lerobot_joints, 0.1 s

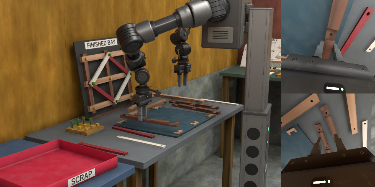R joints 82 48 -123 122 -58 -24 1, 359 -322 930, 0 0 -100, -38 -92 0, 40. L joints 71 31 -117 103 -57 -24 148, 404 229 858, 0 0 -100, 20 98 0, 29. Torso joints 904. Base. Camera -353 2195 1432, 35 -91 -21, -93 -36 0
{"right_j1.pos": 82.0, "right_j2.pos": 47.9, "right_j3.pos": -123.3, "right_j4.pos": 121.9, "right_j5.pos": -57.9, "right_j6.pos": -24.3, "right_j7.pos": 0.9, "right_grip.pos": 36, "left_j1.pos": 70.8, "left_j2.pos": 30.9, "left_j3.pos": -116.6, "left_j4.pos": 103.2, "left_j5.pos": -57.3, "left_j6.pos": -23.7, "left_j7.pos": 147.8, "left_grip.pos": 26, "t1.pos": 904.1, "forward.pos": 0.0, "left.pos": 0.0, "turn_left.pos": 0.0}

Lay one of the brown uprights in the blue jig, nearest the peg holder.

{"right_j1.pos": 82.2, "right_j2.pos": 47.8, "right_j3.pos": -123.4, "right_j4.pos": 121.7, "right_j5.pos": -57.8, "right_j6.pos": -24.1, "right_j7.pos": -10.1, "right_grip.pos": 36, "left_j1.pos": 68.9, "left_j2.pos": 29.6, "left_j3.pos": -116.5, "left_j4.pos": 100.5, "left_j5.pos": -55.9, "left_j6.pos": -23.8, "left_j7.pos": 146.4, "left_grip.pos": 0, "t1.pos": 904.2, "forward.pos": 0.0, "left.pos": 0.0, "turn_left.pos": 0.0}
